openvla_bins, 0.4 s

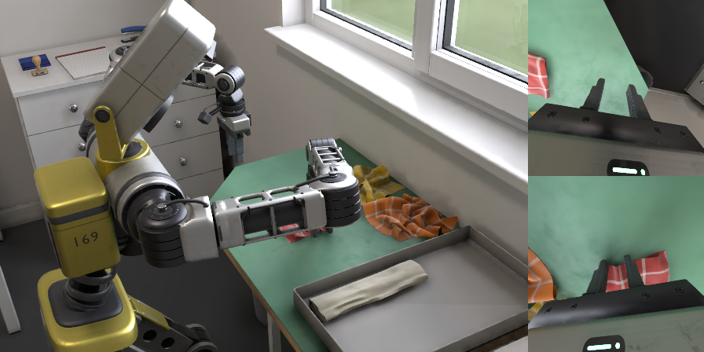R 137 127 1480, 5 86 51, -93 22 -29, 29. L -74 -58 1642, 5 86 50, -43 -44 79, 40. Base. Camera 875, -5 -86 -50

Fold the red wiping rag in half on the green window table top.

128 128 129 127 128 127 54 128 128 128 128 128 128 92 128 128 128
